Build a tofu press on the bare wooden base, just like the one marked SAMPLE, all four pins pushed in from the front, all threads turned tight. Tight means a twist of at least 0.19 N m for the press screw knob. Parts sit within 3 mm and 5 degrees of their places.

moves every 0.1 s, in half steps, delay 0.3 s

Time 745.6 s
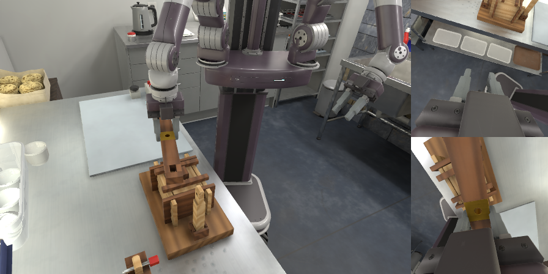C535 R481615399500600502404501471040e495514451 L612605426443575466450501586036e624506480

hold
hold
hold
hold
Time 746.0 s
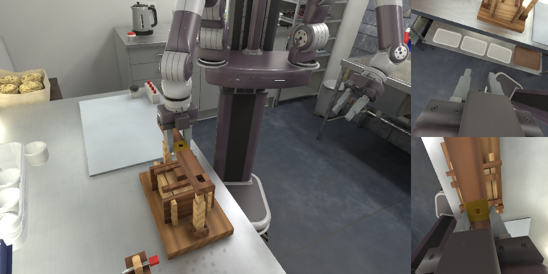C535 R486617394500600501408500460040e497516448 L612605426443575466450500587036e624506480

R500496500500498500500
R501504502
R502518503
R502522503
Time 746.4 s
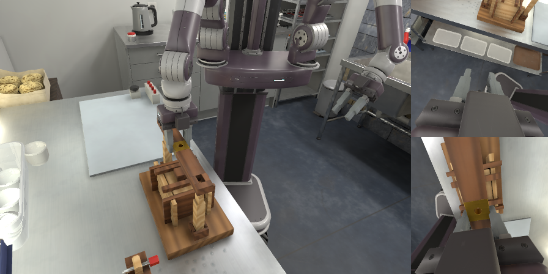C535 R486617394500600501409501459040e497517447 L612605426443575466450500587036e624506480

R501514502
R500506507
R495504515
R492504521
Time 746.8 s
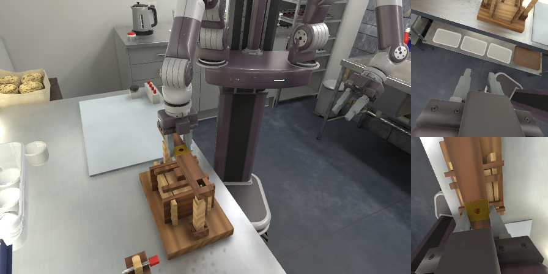C535 R486621394500600501409501459040e497519446 L612605426443575466450500587036e624506480

R490506522
R493506519
R497504507
R501502502
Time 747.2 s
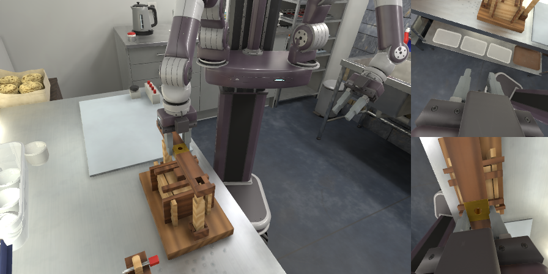C535 R485621397500600500409500459040e496517448 L612605426443575466450500587036e625506480

R506504491
R507504489
hold
R502496499
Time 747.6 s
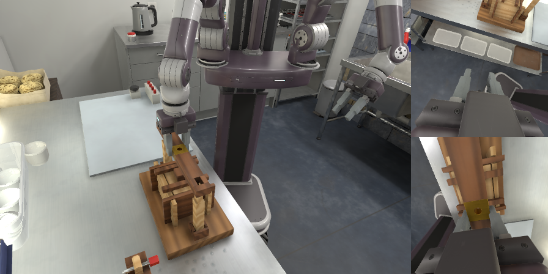C535 R485622396500600501409501459040e496518446 L612605426443575466450501587036e624506480

hold
hold
hold
R501502502500500500500
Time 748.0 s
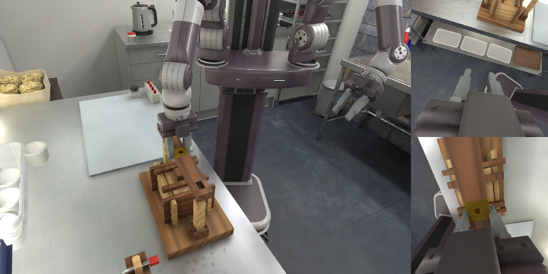C535 R486623395500600501409501459040e497519446 L612605426443575466450500587036e624506480

R501508502
R499516503
R499522503500500500500
R499524503
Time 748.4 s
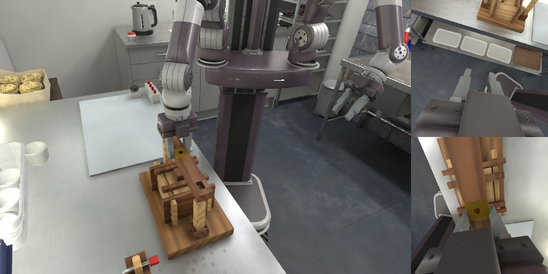C535 R486624395500600501409501459040e497520445 L612605426443575466450500587036e624506480

R501526502
R501520502
R501512502
R499504503
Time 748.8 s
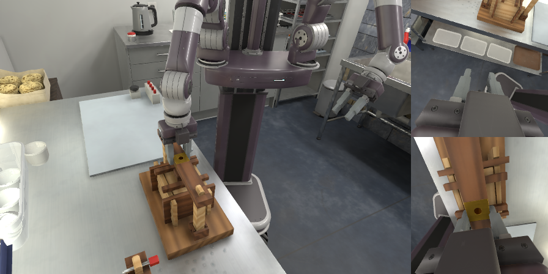C535 R486630395500600502409501459040e496524443 L612605426443575466450500587036e624506480

R500500504501500502500
hold
hold
R499500503503500501518
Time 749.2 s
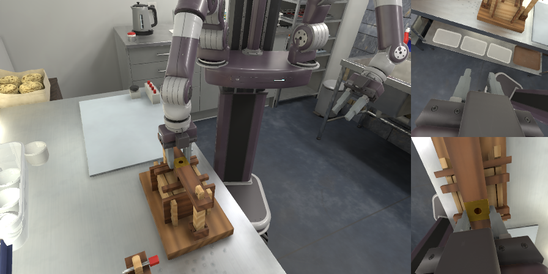C535 R486632395500600501409500459040e496525442 L612605426443575466450501587036e624506480

hold
hold
hold
R499496503
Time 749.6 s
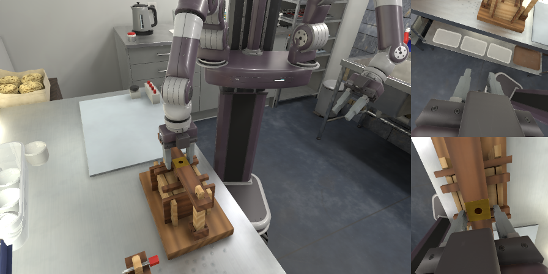C535 R486632395500600502409501459058e496525442 L612605426443575466450500587036e624506480

R499484503
R501474502
R501468502
R501470502
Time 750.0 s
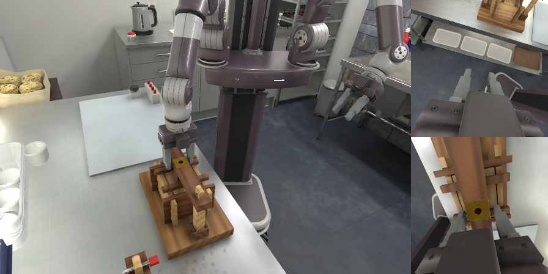C535 R486631395500600502409500459058e496524442 L612605426443575466450500587036e624506480

R499480503
hold
hold
hold
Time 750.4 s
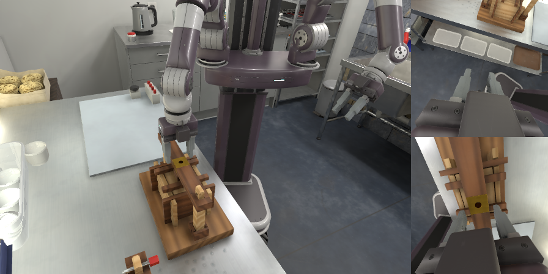C535 R486626395500600502409500459058e497521444 L612605426443575466450500587036e624506480

hold
hold
R500498504
hold
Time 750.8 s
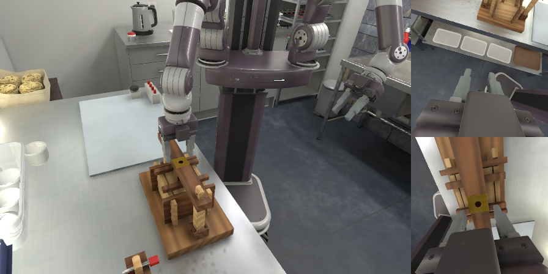C535 R486626395500600502409500459058e497521444 L612605426443575466450500587036e624506480

hold
hold
R499494503 L499494503
R499480503e500482500 L499480503e500482500
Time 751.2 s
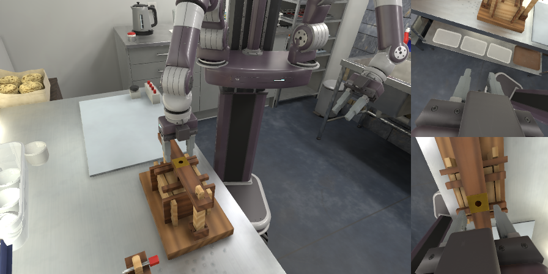C535 R486626395500600502409500459058e497521445 L612605426443575466450500587036e624506480

R499464503e499466498 L501464502e501466497
R501456502e499458498 L501458502e502458496
R501462502e501464497 L499462503e502462496
R500472500e499474498 L499472503e501474497
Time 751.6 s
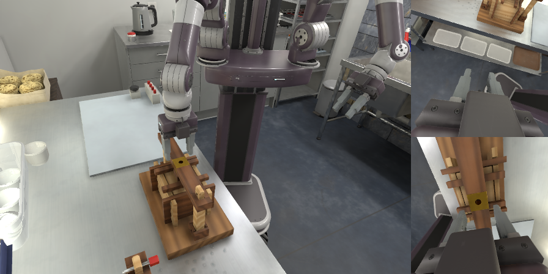C535 R486621395500600502409500459058e497517445 L612601426443575466450501587036e624502481

hold
R499498503
hold
hold
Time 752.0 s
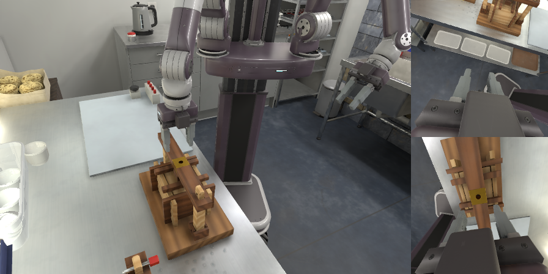C535 R486616395500600502409500459058e497511444 L612595426443575466450500587036e625496480

hold
B501501495
B504504485
B507508472
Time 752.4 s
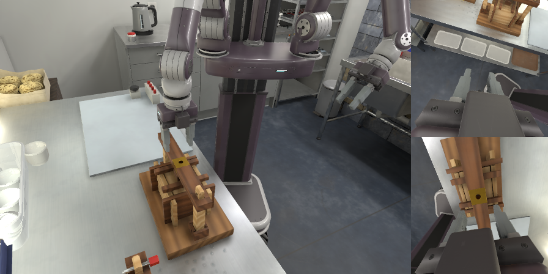C535 R486616395500600502409500459058e497511445 L612595426443575466450500587036e624496480

B511511460
B514514450
B516516441
B518518433
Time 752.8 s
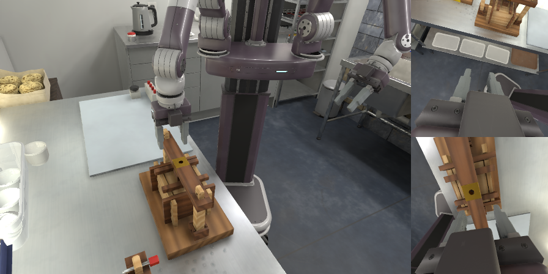C535 R479616399500600502406501466058e494512447 L607595419440575471457501590036e624496472

B520519428
B521520425
B521520424
B521520424
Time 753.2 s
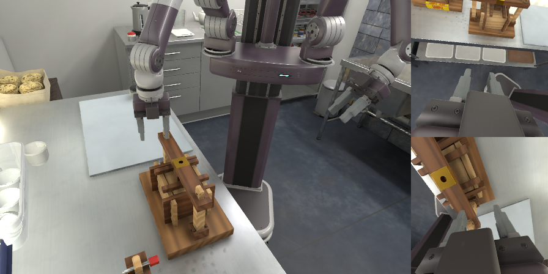C535 R463616409500600502401500486058e487511453 L593595404436575483475500597036e620496453

B520519428
B519517433
B516515441
B514514449
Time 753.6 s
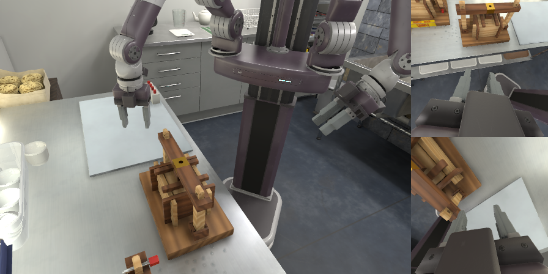C535 R448616424501600502400500508058e482511462 L574595390433575498498500600036e611496431

B511511460
B507508472
B504504484
hold
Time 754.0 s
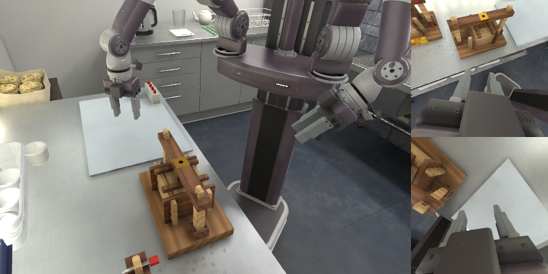C535 R440616436501600502403501524058e479511468 L558595383434575509513500599036e602496418

hold
hold
hold
hold
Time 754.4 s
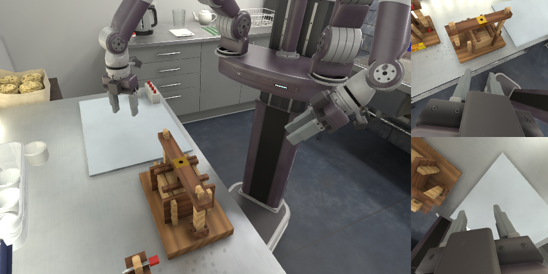C535 R439616439501600502404500527058e478511470 L556595382434575510516501599036e600496416

R503504524504500500470 L487502501501504497464
R505512553509498499500 L467506504501508494500
R502520583511496498500 L448510504501510490500
R504524604515496498500 L435512505501510487500
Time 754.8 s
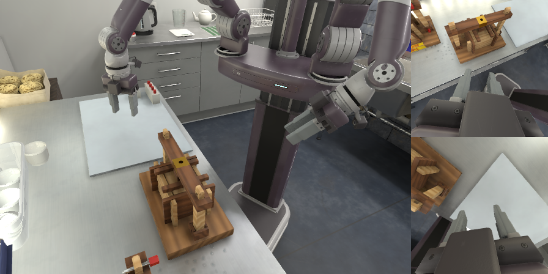C535 R439616440501600503404500526041e478511470 L554595382435575511517500598022e599496416

R507526613518496496500 L428514505501510487500
R506526616518496496500 L427514503500510488500
R506528616520496497500 L427514501500506488500
R508526615520496497500 L427514501498504489500
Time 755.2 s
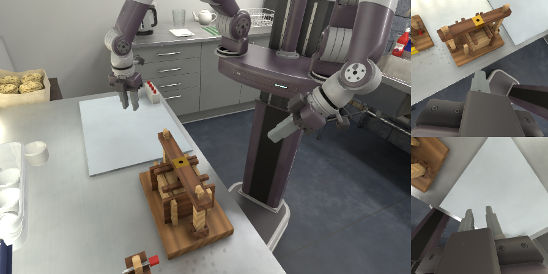C535 R439622461503599513403500524028e475510476 L541598383443580517525497597000e590498413

R507524613520496497500 L427514501496502490500
R507526613520496497500 L427512501496500490500
R505526614520494497500 L427512501496498493500
R506524616520494497500 L426514499496498493500
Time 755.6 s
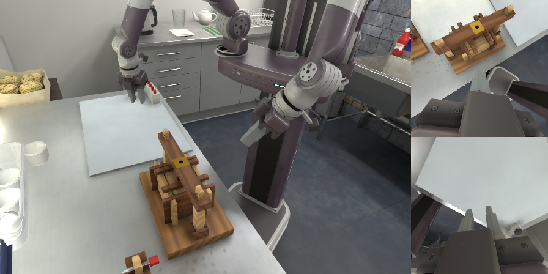C535 R440628485505596526402499521028e471512485 L524602382451585519528495596000e578502411

R508524615520496497500 L425514497494496494500
R507526613520496497500 L425512497494494494500
R507526613520496497500 L426512499495492496500
R507524613520496497500 L428516498493492497500
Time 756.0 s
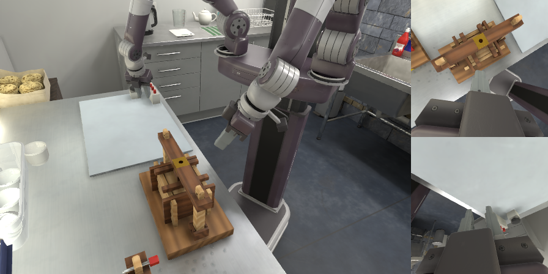C535 R441634510506592538401500517028e466517495 L508605382457589516527496596000e567507411

R505524614520496497500 L437524497494492499500
R507522613520494497500 L451532497496492500500
R507522609520494497500 L473538498
R507520602518496498500 L492542498498498501500
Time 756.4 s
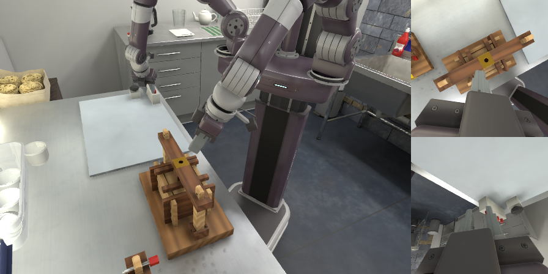C535 R442640534508586550401501514028e461525507 L492609382459591510522499598000e557514411

R506514581514498500500 L502536499
R504508556512498500500 L504526500
R504504528 L504512500
hold
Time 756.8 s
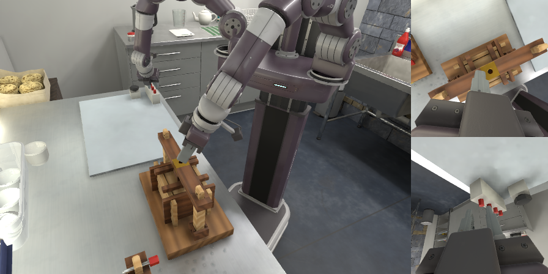C535 R443645555508580560401501511028e460532518 L488618382459591508520500598000e553521410

hold
hold
hold
R498506501 L503498501
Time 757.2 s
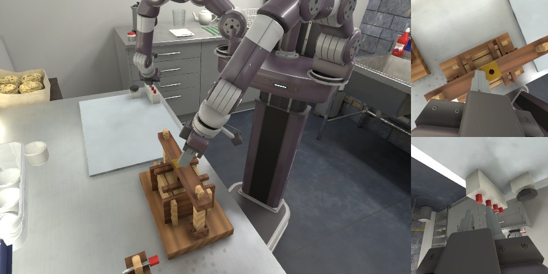C535 R443646559508578562401501511028e460534520 L488620382459591508519500598000e552522409

R498516501499498503500
R498526501
R500530500
R502526499
